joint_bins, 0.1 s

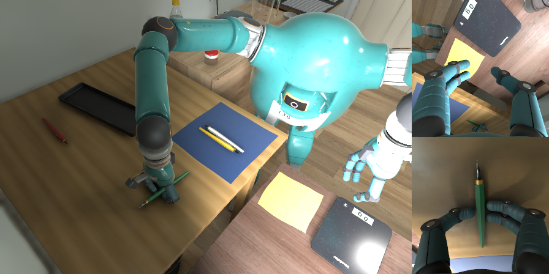R joints -57 143 75 74 -69 76 -36, 567 -348 -1, 0 0 -100, -50 -86 0, 18, tips 0 -17 129, 12 18 130, -12 18 130. L joints 144 61 -100 102 -62 81 74, 483 108 117, -1 0 -100, 99 15 -1, 37, tips 0 28 146, 12 -26 147, -12 -26 147. Torso joints 379. Base. Camera 901 -173 622, -67 -13 -73, -26 96 6

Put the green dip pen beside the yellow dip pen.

128 128 128 128 128 128 128 25 128 129 128 128 127 128 128 127 128 128 128 128 128 128 128 128 75 128 128 128 128 128 128 128 128 128 128 128 128 128
